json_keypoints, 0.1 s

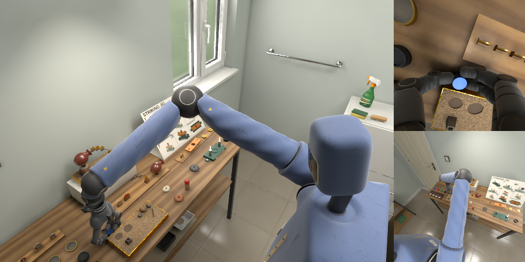R 785 197 8, -1 -3 -100, 24 -97 2, 16, tips 0 -22 158, 15 11 157, -15 22 162. Base. Camera 120 515 995, 45 -68 -58, -83 -55 0
{"arm": {"points": [786.2, 200.1, 127.9, 780.7, 214.5, 7.6, 789.4, 179.6, 8.4], "thumb": [0.0, -22.2, 157.6], "index": [15.2, 10.6, 156.5], "middle": [-15.2, 21.8, 161.5]}, "base": [0.0, 0.0, 0.000]}

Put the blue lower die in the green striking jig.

{"arm": {"points": [788.0, 199.5, 146.9, 784.5, 208.3, 26.7, 789.8, 185.2, 27.2], "thumb": [0.0, -21.3, 157.6], "index": [15.2, 14.3, 158.2], "middle": [-15.2, 12.4, 157.2]}}
